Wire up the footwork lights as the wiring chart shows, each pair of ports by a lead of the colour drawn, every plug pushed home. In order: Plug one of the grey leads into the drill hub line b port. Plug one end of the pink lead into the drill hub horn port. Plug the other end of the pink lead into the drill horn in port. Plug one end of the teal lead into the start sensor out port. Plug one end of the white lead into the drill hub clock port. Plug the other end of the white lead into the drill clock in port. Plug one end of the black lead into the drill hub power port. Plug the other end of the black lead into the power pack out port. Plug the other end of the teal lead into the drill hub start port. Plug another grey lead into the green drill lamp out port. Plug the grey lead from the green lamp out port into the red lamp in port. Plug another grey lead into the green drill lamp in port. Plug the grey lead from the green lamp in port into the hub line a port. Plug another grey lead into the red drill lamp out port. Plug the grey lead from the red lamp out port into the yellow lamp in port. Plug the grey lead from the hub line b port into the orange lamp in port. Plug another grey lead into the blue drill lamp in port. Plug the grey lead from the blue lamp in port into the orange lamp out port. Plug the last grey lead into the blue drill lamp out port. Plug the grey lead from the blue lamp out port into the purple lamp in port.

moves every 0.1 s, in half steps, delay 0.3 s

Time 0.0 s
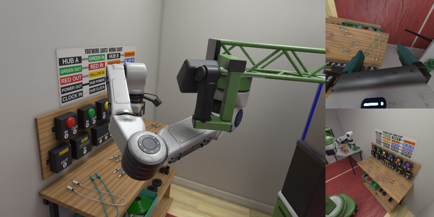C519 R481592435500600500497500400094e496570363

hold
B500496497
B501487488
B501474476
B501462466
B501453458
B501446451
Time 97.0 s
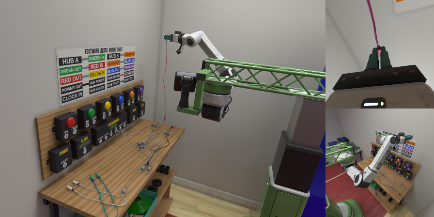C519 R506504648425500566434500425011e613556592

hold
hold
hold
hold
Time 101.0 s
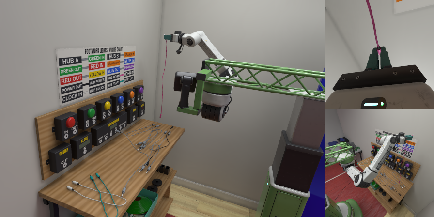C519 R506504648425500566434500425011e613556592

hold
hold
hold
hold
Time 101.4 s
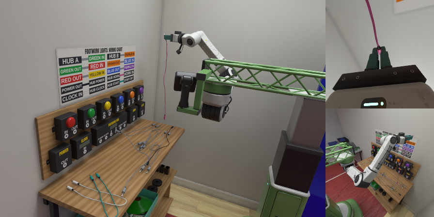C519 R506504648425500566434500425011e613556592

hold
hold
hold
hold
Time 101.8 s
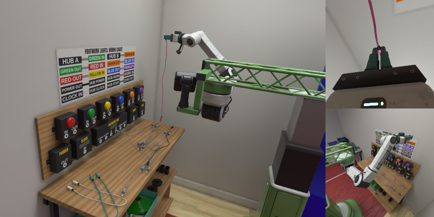C519 R506504648425500566434500425011e613556592

hold
hold
hold
hold
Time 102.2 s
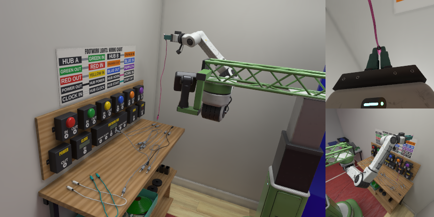C519 R506504648425500566434500425011e613556592

hold
hold
hold
hold
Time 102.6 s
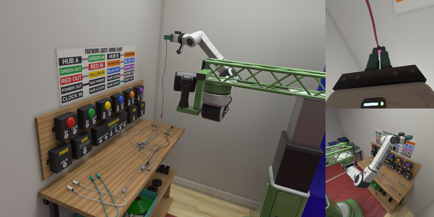C519 R506504648425500566434500425011e613556592

hold
hold
hold
hold
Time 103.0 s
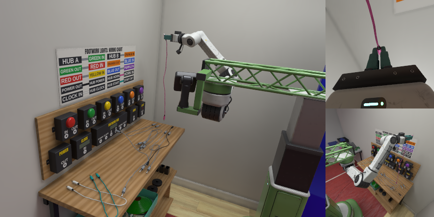C519 R506504648425500566434500425011e613556592

hold
hold
hold
hold
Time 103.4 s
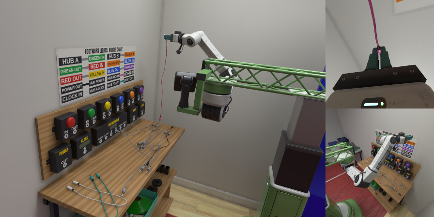C519 R506504648425500566434500425011e613556592

hold
hold
hold
hold
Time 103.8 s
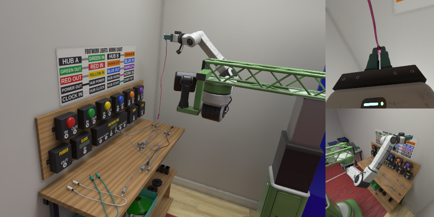C519 R506504648425500566434500425011e613556592

hold
hold
hold
hold
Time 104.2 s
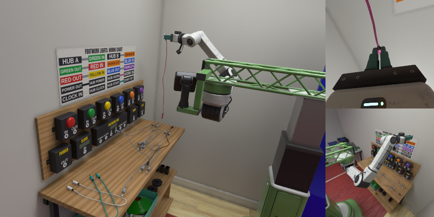C519 R506504648425500566434500425011e613556592

hold
hold
hold
hold
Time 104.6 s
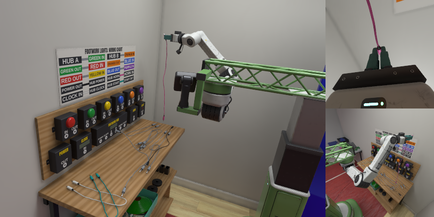C519 R506504648425500566434500425011e613556592

hold
hold
hold
hold
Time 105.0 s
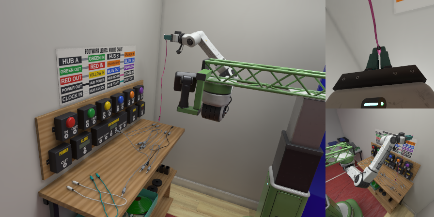C519 R506504648425500566434500425011e613556592

hold
hold
hold
hold
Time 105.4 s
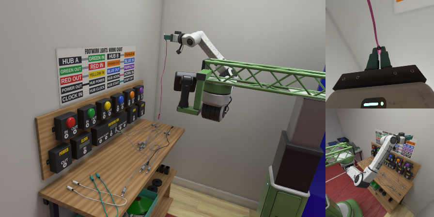C519 R506504648425500566434500425011e613556592

hold
hold
hold
hold
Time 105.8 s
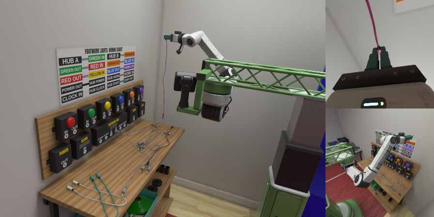C519 R506504648425500566434500425011e613556592

hold
hold
hold
hold
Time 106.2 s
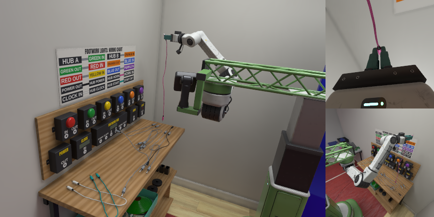C519 R506504648425500566434500425011e613556592

hold
hold
hold
hold
